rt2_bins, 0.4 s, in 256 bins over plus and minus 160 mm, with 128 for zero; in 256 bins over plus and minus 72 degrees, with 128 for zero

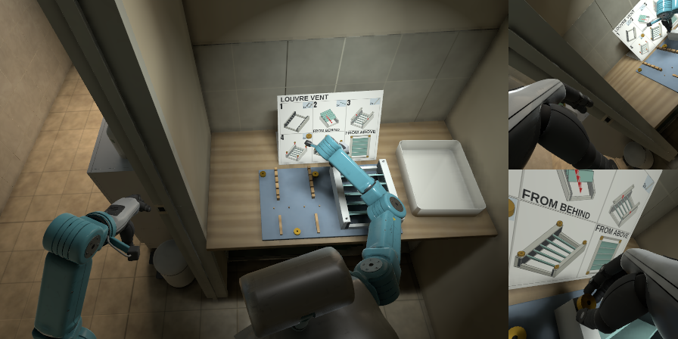R 557 -520 95, 1 0 -100, 19 -98 0, 20, tips 14 29 124, 21 65 125, 4 63 125. L 434 217 509, 0 0 -100, -82 57 0, 96, tips 15 12 123, 21 -106 124, 4 -106 125. Base. Camera 1 135 1216, 51 -26 -82, -51 -86 -4

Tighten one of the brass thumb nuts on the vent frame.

0 128 128 127 128 128 185 198 126 123 129 128 131 129 128 130 128 128 128 128 128 128 128 0 128 128 128 128 128 128 128 128 128 128 128 128
